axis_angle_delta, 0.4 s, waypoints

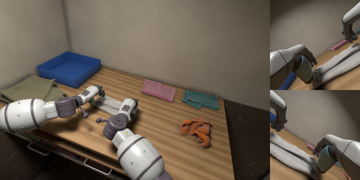R 761 -29 47, 63 -3 -77, 77 -3 63, 30, tips 21 33 153, 30 83 154, 6 83 154. L 770 182 50, 64 -6 -77, -77 8 -64, 30, tips 22 -33 153, 30 -84 155, 6 -83 154. Base. Camera 118 -246 683, 77 25 -58, 36 -93 9

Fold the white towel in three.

right position: -4.3 0.0 1.5; rotation: 0.10 0.99 -0.07 6.1; gripper: 3.0; thumb: 0.0 -0.1 0.0; index: 0.0 0.0 0.0; middle: 0.0 0.1 0.0
left position: -4.3 0.0 1.6; rotation: 0.06 1.00 0.05 6.1; gripper: 3.2; thumb: 0.0 0.0 0.0; index: 0.0 0.0 -0.1; middle: 0.0 0.0 0.1
base: 0.0 0.0 0.0
